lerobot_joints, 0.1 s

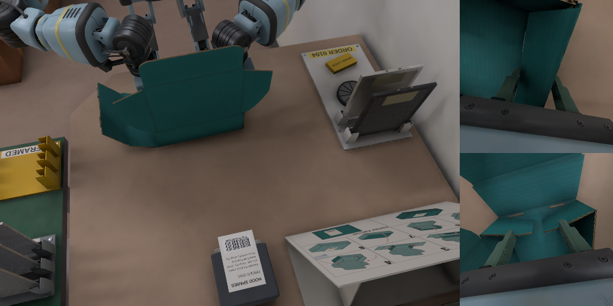R joints 113 31 -81 94 83 -94 -25, 545 -144 87, 2 1 -100, -100 6 -2, 75. L joints 112 19 -89 82 82 -88 60, 558 71 37, 0 1 -100, 6 100 1, 53. Torso joints 357. Base. Camera 1147 -126 799, -47 15 -87, 31 95 0
{"right_j1.pos": 112.6, "right_j2.pos": 31.4, "right_j3.pos": -81.2, "right_j4.pos": 93.7, "right_j5.pos": 83.0, "right_j6.pos": -94.2, "right_j7.pos": -24.9, "right_grip.pos": 68, "left_j1.pos": 112.4, "left_j2.pos": 18.5, "left_j3.pos": -89.0, "left_j4.pos": 81.6, "left_j5.pos": 82.4, "left_j6.pos": -87.9, "left_j7.pos": 59.9, "left_grip.pos": 48, "t1.pos": 357.4, "forward.pos": 0.0, "left.pos": 0.0, "turn_left.pos": 0.0}

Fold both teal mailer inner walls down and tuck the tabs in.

{"right_j1.pos": 112.3, "right_j2.pos": 31.1, "right_j3.pos": -81.4, "right_j4.pos": 93.0, "right_j5.pos": 82.9, "right_j6.pos": -94.1, "right_j7.pos": -25.3, "right_grip.pos": 68, "left_j1.pos": 112.0, "left_j2.pos": 18.9, "left_j3.pos": -89.1, "left_j4.pos": 81.6, "left_j5.pos": 82.1, "left_j6.pos": -87.5, "left_j7.pos": 59.5, "left_grip.pos": 11, "t1.pos": 357.2, "forward.pos": 0.0, "left.pos": 0.1, "turn_left.pos": 0.0}
